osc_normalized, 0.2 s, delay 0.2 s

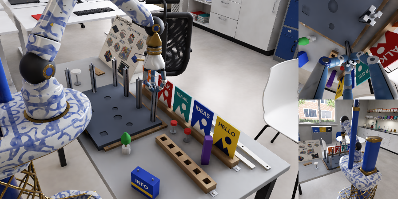R 478 -76 171, -6 -13 -99, 100 1 -6, 11, tips 0 -9 144, 15 7 145, -14 7 145. Base. Camera -68 -880 735, 46 71 -54, 84 -54 2

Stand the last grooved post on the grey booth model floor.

[-0.051, -0.054, -0.002, 0.075, -0.070, 0.000, 0.83, 0.000, 0.000, 0.000, 0.000, 0.000, 0.000, 0.000, 0.000, 0.000, 0.000, 0.000, 0.000]
